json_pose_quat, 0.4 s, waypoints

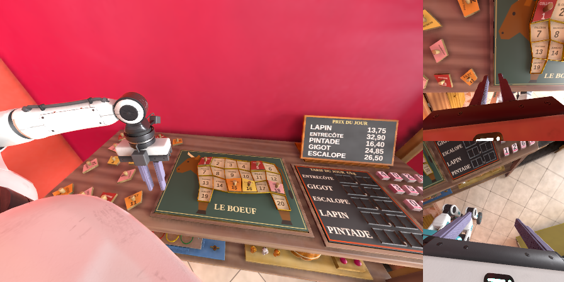R 335 -382 269, 0 0 -100, 0 -100 0, 128. L 259 356 69, -8 -7 -99, 61 -79 1, 29. Base. Head 36 38. Camera 140 51 467, 64 46 -62, 59 -81 0
{"right": {"position": [0.335, -0.382, 0.269], "rotation": [0.001, -1.000, 0.001, 0.000], "gripper": 0.128}, "left": {"position": [0.259, 0.356, 0.069], "rotation": [0.022, 0.945, 0.322, -0.049], "gripper": 0.029}, "base": [0.000, 0.000, 0.000], "head": [0.628, 0.663]}

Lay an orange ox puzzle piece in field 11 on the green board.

{"right": {"rotation": [0.000, -1.000, 0.001, 0.000]}, "left": {"position": [0.196, 0.420, 0.050], "rotation": [0.038, 0.910, 0.405, -0.081]}, "head": [0.626, 0.663]}
